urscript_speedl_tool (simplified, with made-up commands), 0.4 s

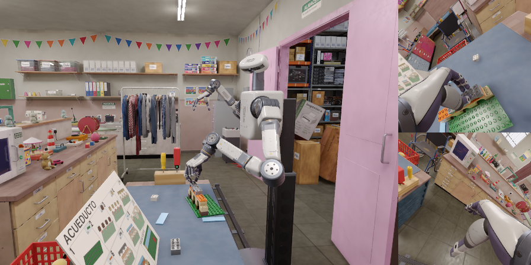R 19 70 1882, 0 100 0, -100 0 -7, 96, tips 15 -12 123, 21 106 124, 4 106 125, -13 107 122, -28 104 102. L -26 395 1168, 0 100 0, 96 0 29, 12, tips 16 -35 123, 23 -62 125, 6 -62 125, -10 -40 66, -21 -39 59. Base. Camera 522, 0 13 99, 100 0 0

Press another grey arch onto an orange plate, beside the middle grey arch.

right: speedl(in_tool([0.000, 0.000, 0.000, 0.00, 0.00, 0.00]), a=5)
right: rq_move(0)
right: set_thumb([0.000, 0.000, 0.000])
right: set_index([0.000, 0.000, 0.000])
right: set_middle([0.000, 0.000, 0.000])
right: set_ring([0.000, 0.000, 0.000])
right: set_little([0.000, 0.000, 0.000])
left: speedl(in_tool([0.001, 0.000, 0.014, 0.00, 0.00, 0.00]), a=5)
left: rq_move(255)
left: set_thumb([-0.002, 0.022, 0.007])
left: set_index([0.004, -0.010, 0.004])
left: set_middle([0.002, -0.006, 0.006])
left: set_ring([0.000, 0.000, 0.006])
left: set_little([-0.001, 0.000, 0.004])
set_base([0.000, 0.000, 0.000])
